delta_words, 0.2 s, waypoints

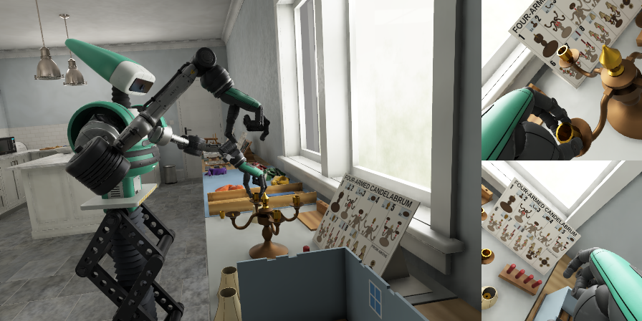R 14 75 800, -1 100 0, 98 1 21, 40, tips 15 9 117, 15 85 118, 6 43 74, -10 40 66, -22 39 59. L 34 341 1234, 0 100 0, -98 0 20, 17, tips 27 -31 123, 24 -66 126, 5 -59 124, -10 -41 57, -22 -41 52. Base. Camera 538, -1 16 99, 100 8 0

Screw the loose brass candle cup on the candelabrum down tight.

R left 1 near 1 tipaway 0 open 1t500500500i500499500m500501500r500500500l500500500 L left 2 up 1 near 4 ccw 1 close 13t499501500i499500500m500499500r500500501l500500501 B500500500
